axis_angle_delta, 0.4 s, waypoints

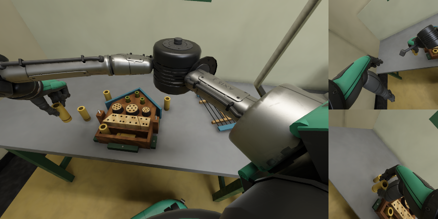R 530 124 171, 2 2 -100, 97 -24 1, 23, tips 15 29 124, 24 66 125, 6 67 125, -10 43 56, -22 42 51. L 409 332 396, 0 0 -100, -99 16 0, 96, tips 15 12 123, 21 -106 124, 4 -106 125, -13 -107 122, -28 -104 102. Base. Head -28 43. Camera 114 -38 504, 58 -34 -74, -46 -88 5

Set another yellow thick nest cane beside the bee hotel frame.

right position: 0.1 1.0 -8.4; rotation: 0.37 -0.93 0.06 0.8; gripper: 0.8; thumb: 0.0 0.7 -0.2; index: -0.1 -0.2 -0.1; middle: 0.0 -0.4 -0.2; ring: 0.0 0.0 0.1; little: 0.0 0.0 0.1
left position: 0.0 -0.1 0.0
base: 0.0 0.0 0.0
